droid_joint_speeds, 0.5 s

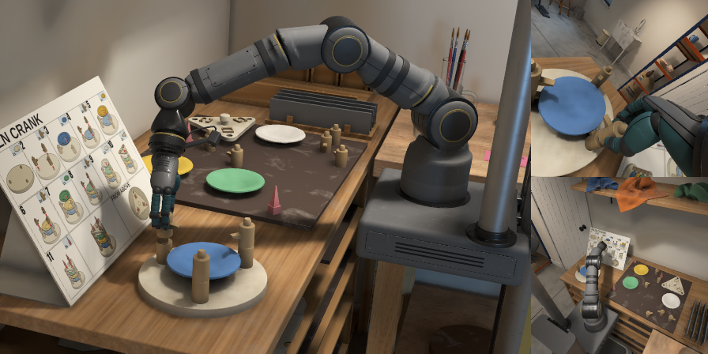R joints -29 50 -2 65 44 59 -91, 490 346 960, -1 0 -100, -13 99 1, 21, tips 13 22 104, 18 55 105, 4 56 105. Torso joints 589. Base. Camera -5 1542 1589, 24 -89 -39, -96 -28 6

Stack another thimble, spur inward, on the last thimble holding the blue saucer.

[0.01, 0.04, 0.02, 0.01, 0.01, -0.04, -0.03, 0.92, 0.000, 0.000, 0.000, 0.000, 0.000, 0.000, 0.000, 0.000, 0.000, 0.000, 0.000, 0.000, 0.000]
